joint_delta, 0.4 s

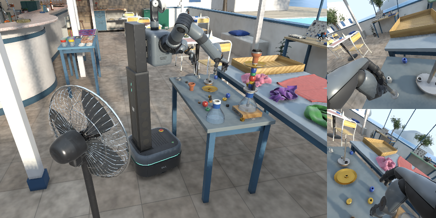R joints 39 135 -76 132 -29 11 141, 413 -352 958, 3 17 -98, 99 9 5, 72, tips 17 2 124, 28 90 125, 6 91 125, -13 40 67. L joints 16 43 -34 125 15 -87 85, 540 167 878, 9 -26 -96, -88 -47 4, 10, tips 16 -33 123, 25 -60 125, 6 -59 124, -13 -42 57. Torso joints 619. Base. Camera -740 -1641 1492, 41 79 -45, 88 -47 -1

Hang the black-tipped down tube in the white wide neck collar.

R616343488371635612424482t500509500i499490500m500489500r500500500 L442507658556648603455490t506464483i498519492m500516491r500500500 B500500500
